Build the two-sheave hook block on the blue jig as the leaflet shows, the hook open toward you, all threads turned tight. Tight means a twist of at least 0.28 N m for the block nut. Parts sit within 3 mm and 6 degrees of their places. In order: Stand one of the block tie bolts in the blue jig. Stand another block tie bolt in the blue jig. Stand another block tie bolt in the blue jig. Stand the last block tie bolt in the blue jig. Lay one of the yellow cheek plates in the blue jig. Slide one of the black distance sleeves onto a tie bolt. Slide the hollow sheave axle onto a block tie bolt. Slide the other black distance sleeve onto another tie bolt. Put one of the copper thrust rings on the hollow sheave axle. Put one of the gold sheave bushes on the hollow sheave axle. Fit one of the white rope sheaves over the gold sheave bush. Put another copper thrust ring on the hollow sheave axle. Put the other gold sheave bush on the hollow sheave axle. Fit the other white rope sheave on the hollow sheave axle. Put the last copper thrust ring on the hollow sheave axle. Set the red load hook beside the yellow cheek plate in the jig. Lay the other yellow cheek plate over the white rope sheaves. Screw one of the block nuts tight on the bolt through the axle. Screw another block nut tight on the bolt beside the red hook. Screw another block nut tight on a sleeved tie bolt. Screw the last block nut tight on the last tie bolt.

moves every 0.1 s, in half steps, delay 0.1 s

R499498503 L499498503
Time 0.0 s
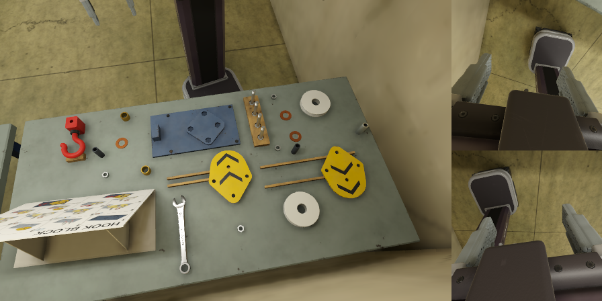C568 R419626401500600500407500462094e432516446 L586636443499600501408500462094e556526477

B504499498
B513496493
B525492486
B537488479
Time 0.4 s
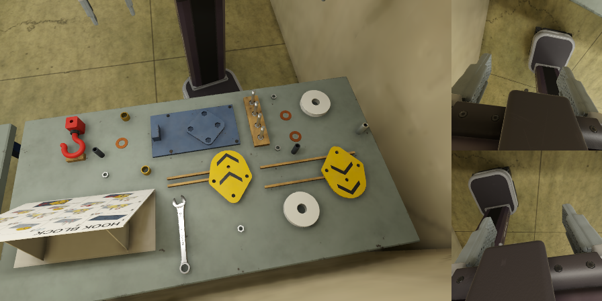C568 R417625399500600499407500464094e431516441 L585636437499600500407499464094e556526470

B548484473
B555482469
B558481467
B559480466
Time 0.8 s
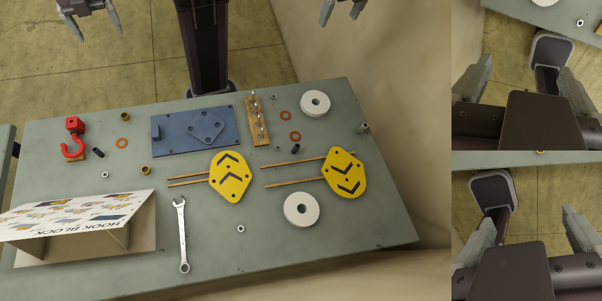C568 R410626379500600500404500472094e427516422 L580637403499600501404500472094e554526440

B556481468
B551483471
B543486476
B531490482
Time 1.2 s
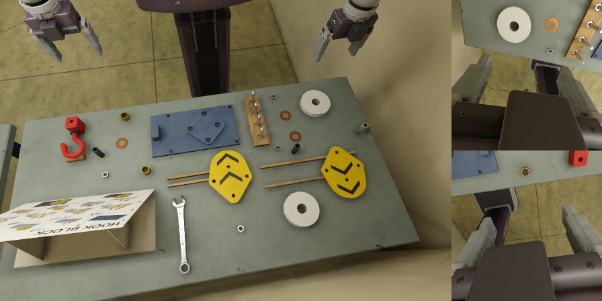C568 R400626362500600500402500481094e421516405 L572637371500600501402500480094e549526411

B519494489
hold
hold
hold
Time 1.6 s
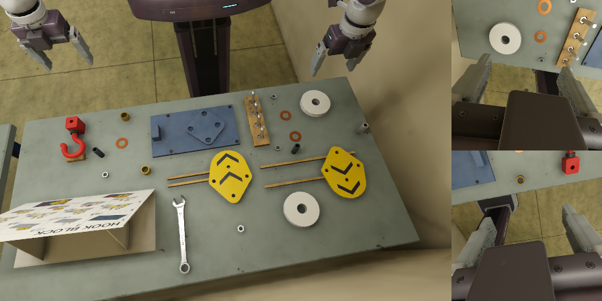C568 R398626360500600500402500483094e420516401 L570636365500600501402500482094e547526405

hold
hold
hold
hold
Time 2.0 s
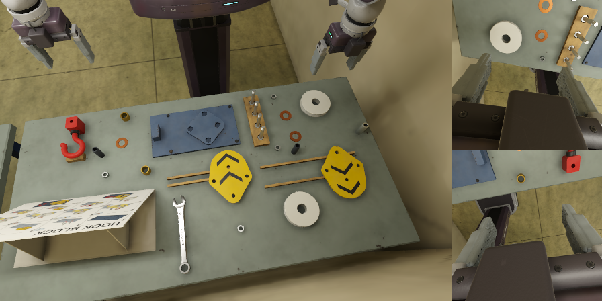C568 R398626360500600500402500483094e420517400 L570636365499600501402500482094e548526405

hold
hold
R504516507 L489510505500500500460
R508540507 L474524502500502500460
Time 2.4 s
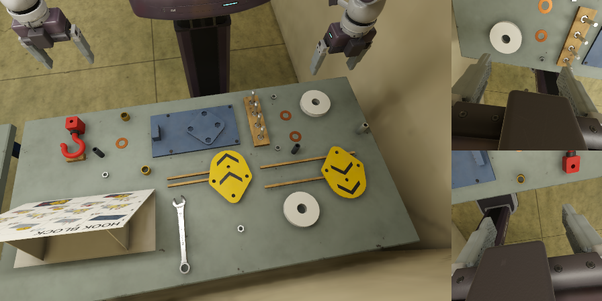C568 R398627360500600500402500483094e419517400 L569637366500600501402500482082e547527404

R513566512 L454540503500504500460
R516586514 L440554506500504500476
R518598518 L432562507498504501500
R520604521 L427566510498504501500
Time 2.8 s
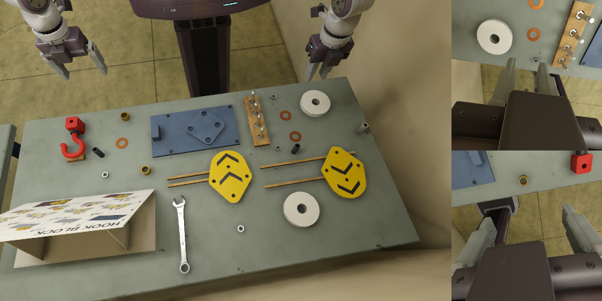C568 R401645363500600500402500483094e415525389 L558648366500600501401500485030e544531399

R518598522 L425568511498506501500
R517592520 L425568511498506501500
R515578517 L425568511498504501500
R513562513 L424568509498504501500
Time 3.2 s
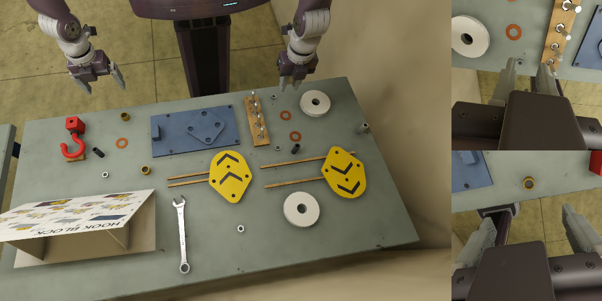C568 R405665366500600500402500483094e410539376 L542663368500600501401501488030e537539390

R510542511 L430564508499506503500
R506526508 L437556509
R504512504 L448546508498504501500
L458538506
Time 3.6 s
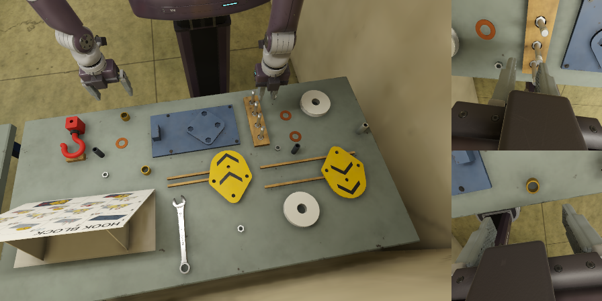C568 R406672367500600500402500483094e409545372 L529675370500600501400500492030e528549382

Re499500498 L471526504e476526497
Re498500496 L479516504e483518506
L490506503
hold
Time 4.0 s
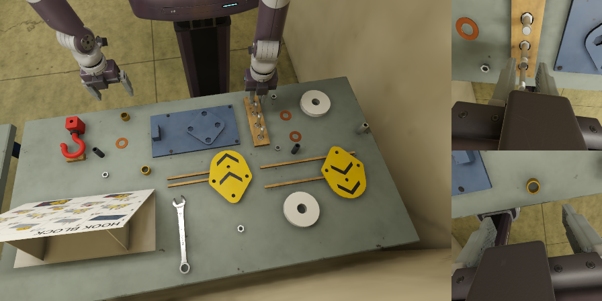C568 R406672367500600500402500483094e409545372 L524679370500600500400500492030e525553382

L501498502500502500500
hold
hold
hold
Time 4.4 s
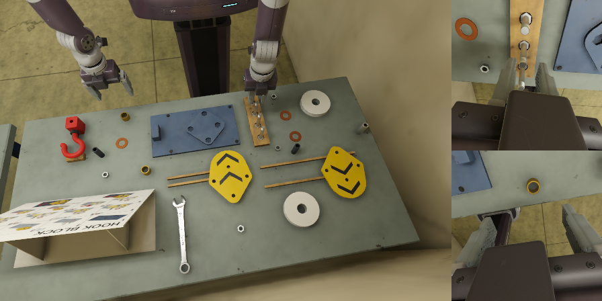C568 R406672367500600500402500483094e409545372 L524679370500600500400500493030e524553382

hold
R500498504
R500496504 L502498504
R502496504
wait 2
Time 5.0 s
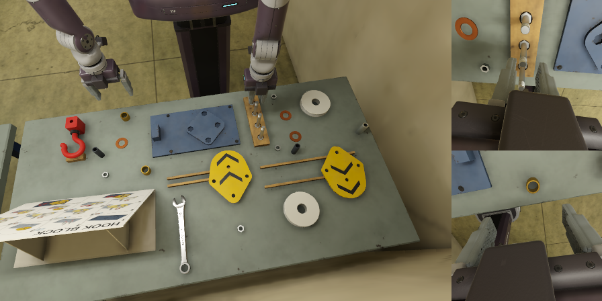C568 R406672368500600500402500483094e409545372 L524679370500600500400500493030e524553382

hold
L506508508
L510520511
L509538509
L504546504
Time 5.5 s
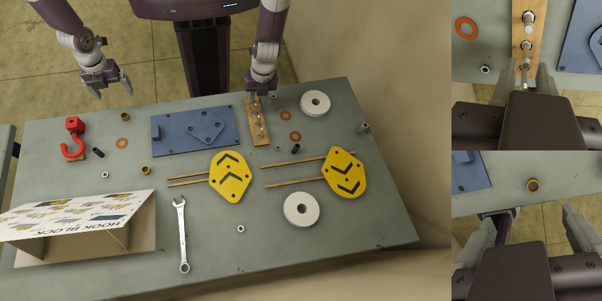C568 R406672368500600500402500483094e409545372 L525684371500600500400500493030e525557380

L501540502
L501526502
L501512502
Le503508514
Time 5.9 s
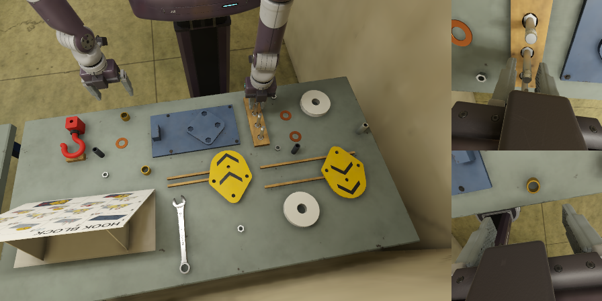C568 R406672368500600500402500483094e409545372 L525690371500600501400500493030e525563378

L501500502
hold
hold
L501498502500500500470
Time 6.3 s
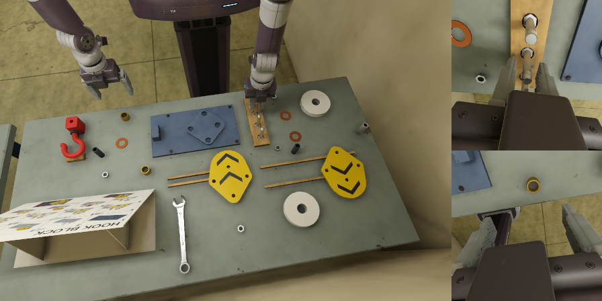C568 R406672368500600500402500483094e409545372 L525690371500600500400500493030e525564379

hold
hold
hold
hold
hold
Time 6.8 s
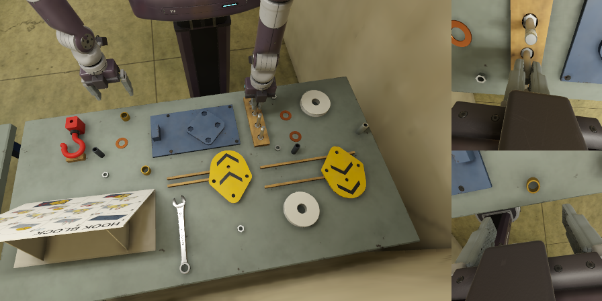C568 R406672368500600500402500483094e409545372 L525690371500600500400500493011e525564379

L501480502
L496462502
L476456497e482462522
L452462489e463472521
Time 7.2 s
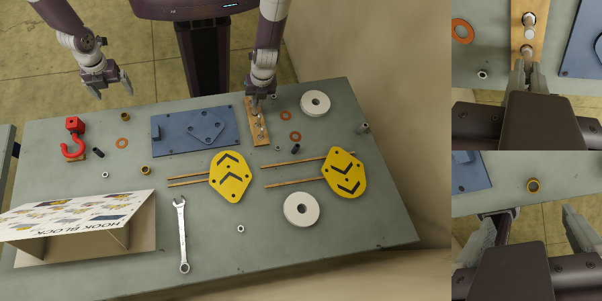C568 R406672368500600500402500483094e409545372 L524686371500600500400500493011e525560381

Re500500500 L424478482e444488513
L405494476
L394502473
L389502471499498503500
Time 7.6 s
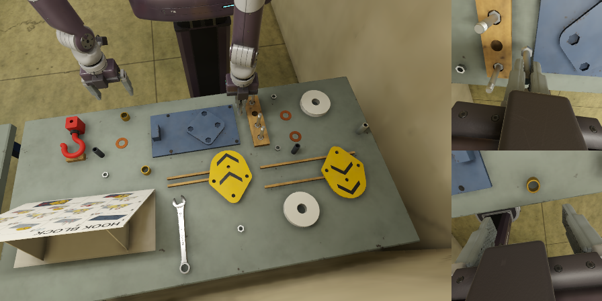C568 R406672368500600500402500483094e409545372 L505682366501600500400501493011e510558384

L388502474
L391502475
L395502475
L400502475
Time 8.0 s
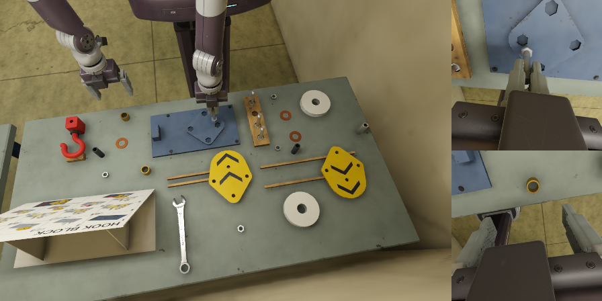C568 R406672368500600500402500483094e409545372 L485683360501600500400501492011e499561384

L415500478
L433500482
L453500490
L470500495
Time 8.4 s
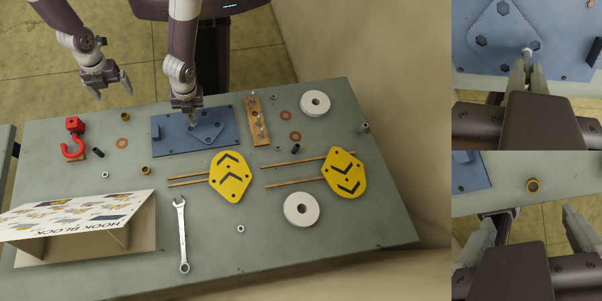C568 R406672368500600500402500483094e409545372 L468684355501600500400501492011e488566385

L486498498
hold
hold
hold
L503504501
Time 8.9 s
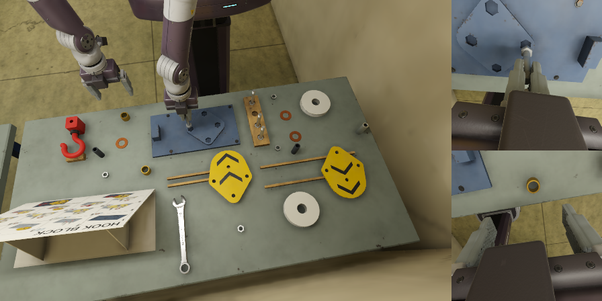C568 R406672368500600500402500483094e409545372 L466684355500600500400500492011e487567385

L504510498500502500500
L505512497
L505512497500502500500
L504510500
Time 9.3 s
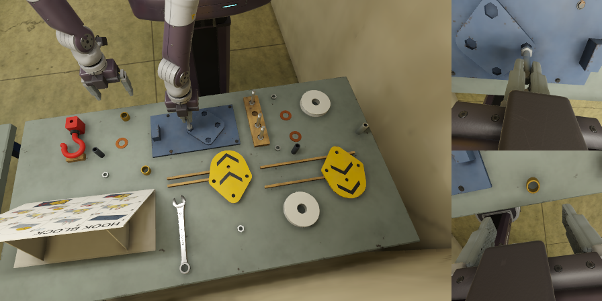C568 R406672368500600500402500483094e409545372 L466686354500600500400500493011e487569385

L503508501
L502508504
L502506504
hold
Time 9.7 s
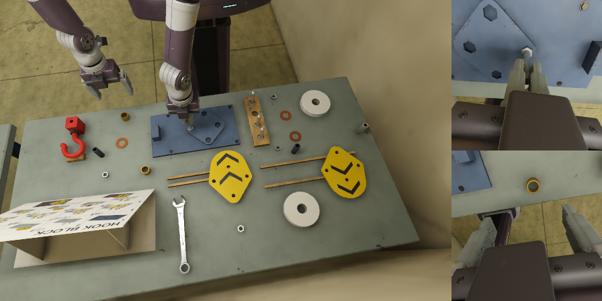C568 R406672368500600500402500483094e409545372 L467689354500600500400500493011e487571384

hold
hold
L501502502
L501506502
hold
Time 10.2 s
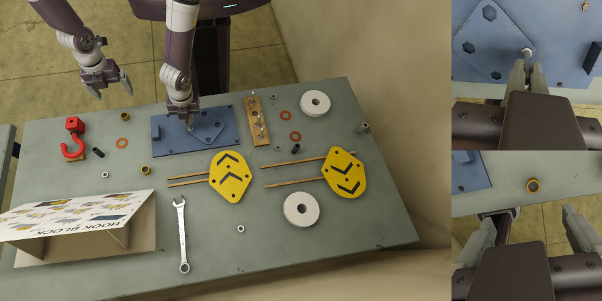C568 R406672368500600500402500483094e409545372 L467689354500600500400500493011e487572384

hold
L501500502498500501519
hold
hold
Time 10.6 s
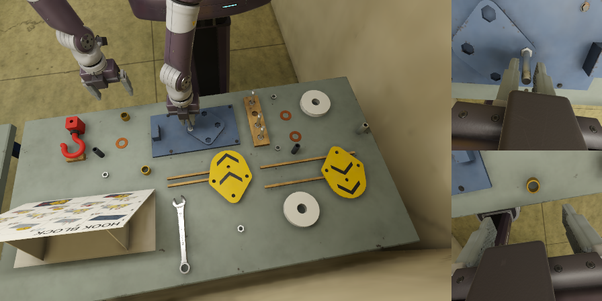C568 R406672368500600500402500483094e409545372 L466690354500600500400500493030e486572384

L504498503
hold
hold
hold
L501480502
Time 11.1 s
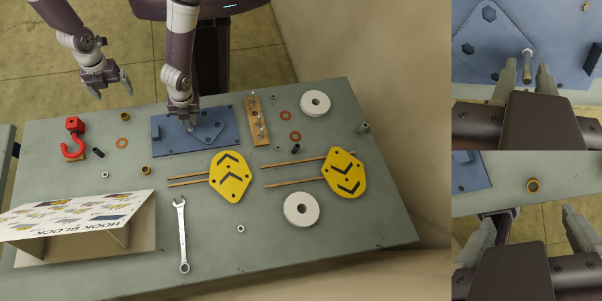C568 R406672368500600500402500483094e409545372 L467690354500600500400500493030e486572384

L504458503
L514444502
L530442498
L558460495
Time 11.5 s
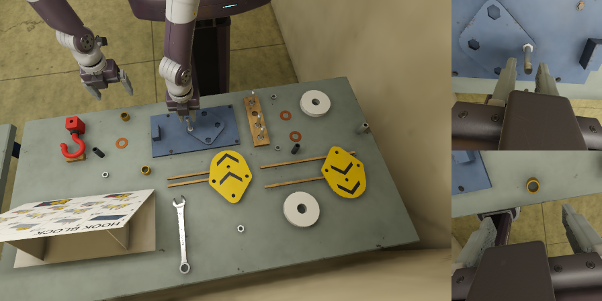C568 R406672368500600500402500483094e409545372 L468681354500600499400500493030e490563385

L584484493502498499500
L603498491
L611500489
L615498489499498498500
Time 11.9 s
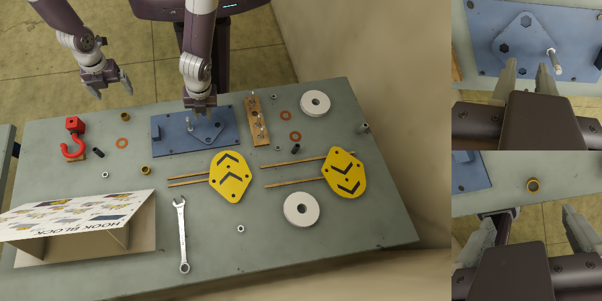C568 R406672368500600500402500483094e409545372 L483678352499600500400499493030e498560383

L616498490
L614500491499498498500
L614500491
L601500491501498497500
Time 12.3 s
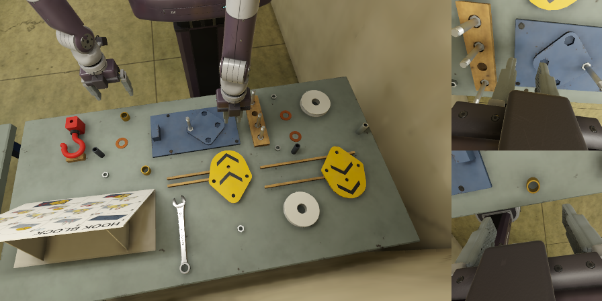C568 R406672368500600500402500483094e409545372 L510678349499600500400499491030e517558380

L586500492
L567500495
L553502498499498498500
L538508499
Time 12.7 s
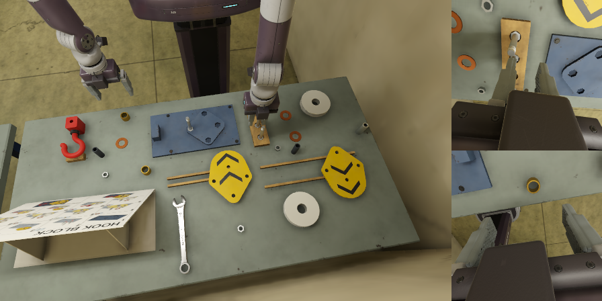C568 R406672368500600500402500483094e409545372 L525678348499600500400499491030e525558379

L524510499
L512506501
L505502502
hold
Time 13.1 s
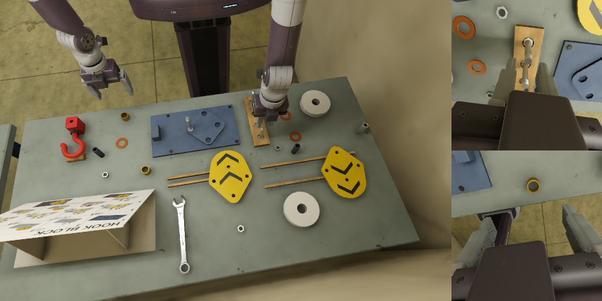C568 R406672368500600500402500483094e409545372 L530680347500600500401500490030e529560378

hold
L497508499
L496518497
L496534497
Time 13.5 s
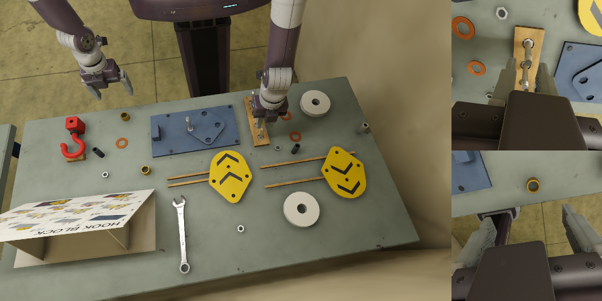C568 R406672368500600500402500483094e409545372 L530682347500600500401500490030e529561377

L500544500
L501540502
L501528502
L501514502
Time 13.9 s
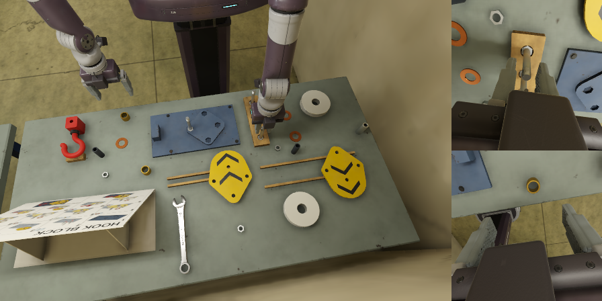C568 R406672368500600500402500483094e409545372 L530690346500600500401500490030e528569374

hold
hold
L501498502500500500470
hold
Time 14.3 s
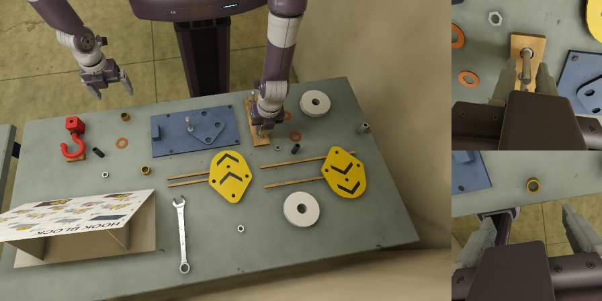C568 R406672368500600500402500483094e409545372 L530691346500600500401500490030e528569374

hold
hold
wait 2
L499480503
L496462502
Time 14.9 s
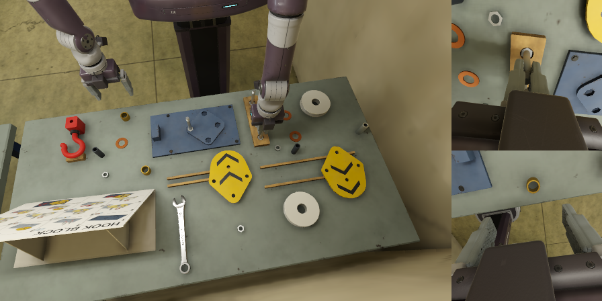C568 R406672368500600500402500483094e409545372 L530690346500600500401500490011e528569374

L478456500
L455464500
L429478498
L410494494
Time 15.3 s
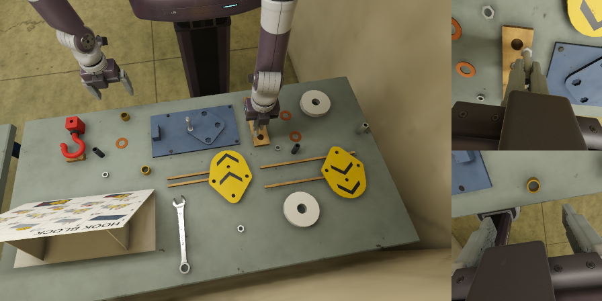C568 R407672368500600500402500483094e409545372 L523682346501600500401501490011e525563376

L398502493
L394504495
L397504496499498503500
L404502497
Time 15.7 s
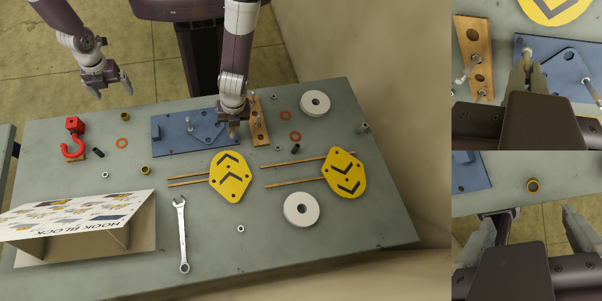C568 R406672368500600500402500483094e409545372 L499683344501600500401501489011e508565377

L418502497
L436502497
L457502499
L473500500
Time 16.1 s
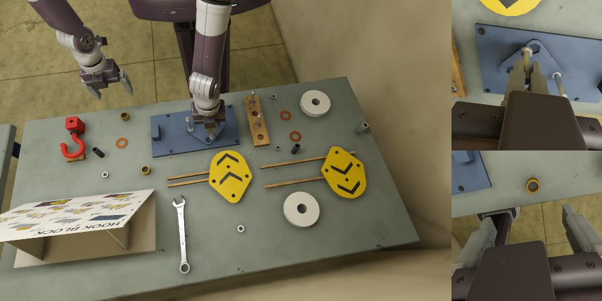C568 R406672368500600500402500483094e409545372 L485684343501600500401501489011e499568378

L487498500
hold
hold
hold
L504510503500502500500
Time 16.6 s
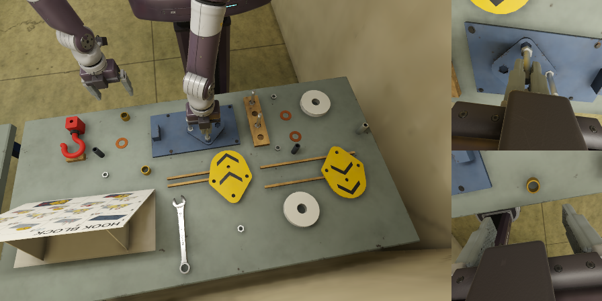C568 R406672368500600500402500483094e409545372 L483684343500600500401500489011e498568378

L505520502500506500500
L505518502
L503510501
L501506502
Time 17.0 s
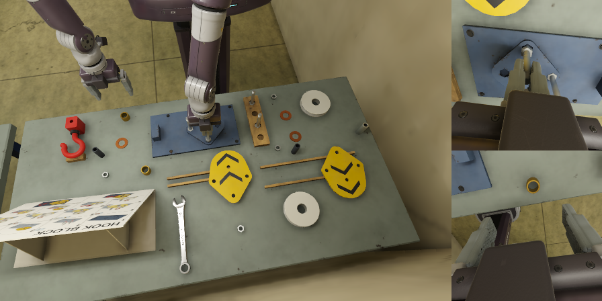C568 R406672368500600500402500483094e409545372 L483687343500600500400500491011e498571377

L501506502
hold
hold
hold
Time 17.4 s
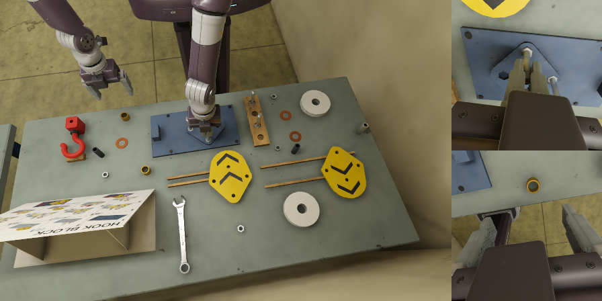C568 R406672368500600500402500483094e409545372 L483689343500600500400500491011e498572377

L502502504
L502506504
hold
hold
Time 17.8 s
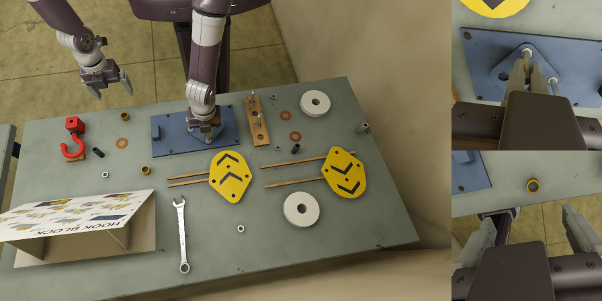C568 R406672368500600500402500483094e409545372 L483690343500600500400500491011e498573377

L502500504500500500519
hold
hold
hold
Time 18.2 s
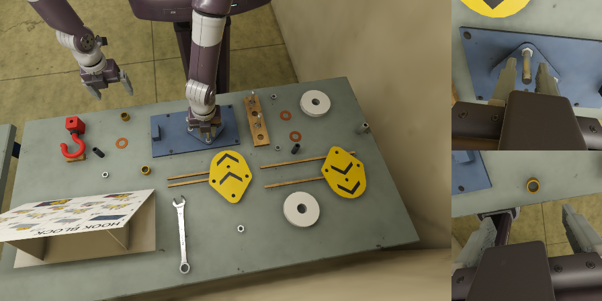C568 R406672368500600500402500483094e409545372 L483690343500600500400500491030e498573377

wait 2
L501478502
L504458503
L510444511
L521444523
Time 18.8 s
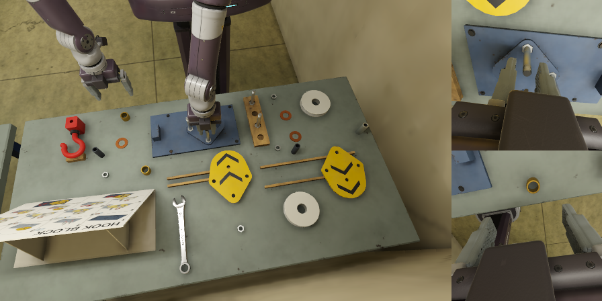C568 R406672368500600500402500483094e409545372 L484683344500600500400500491030e499567379

L541462542
L559486560
L573500573
L578504579502502499500
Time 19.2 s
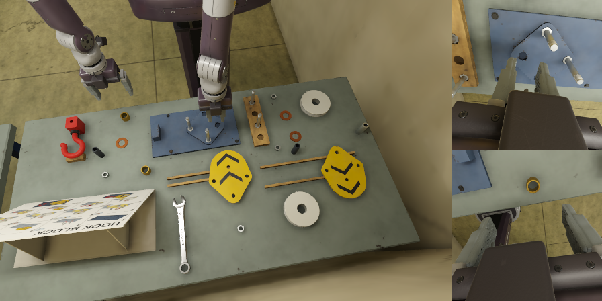C568 R406672368500600500402500483094e409545372 L493678353500600500400500491030e503559382

L581504585
L580502583
L578502579500500500500
L574502575
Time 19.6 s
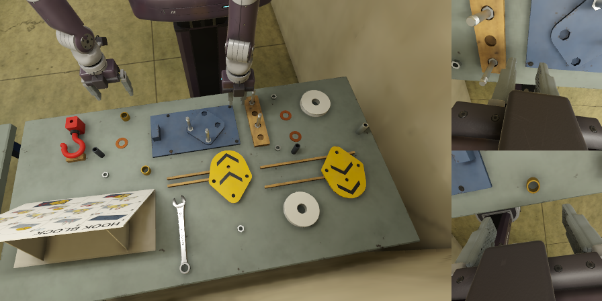C568 R406672368500600500402500483094e409545372 L509679370500600500400500492030e512554385

L562502565
L549502553502502499500
L535502538
L523502524
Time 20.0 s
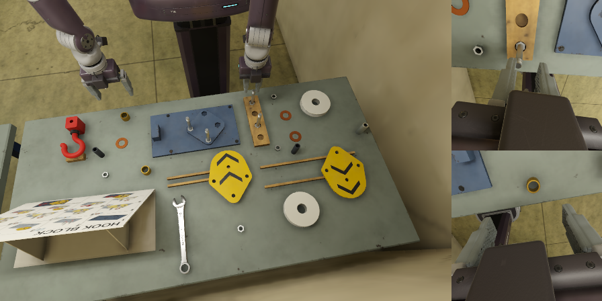C568 R406672368500600500402500483094e409545372 L521679382500600500400500493030e521552388

L513500512
hold
hold
hold
